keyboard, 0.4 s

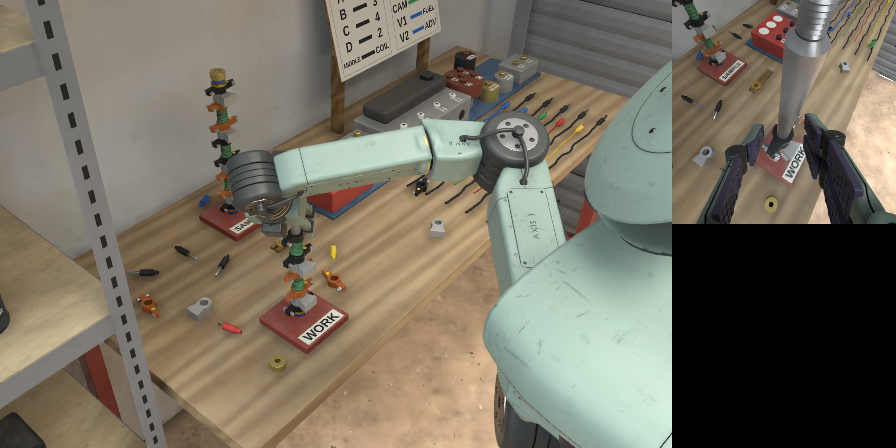R -71 710 931, 16 76 63, 98 -7 -16, 45. Base. Camera 1674, 0 61 79, 100 0 0

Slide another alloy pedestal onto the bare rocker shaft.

> d56 r9 s13 i1 q4 j1
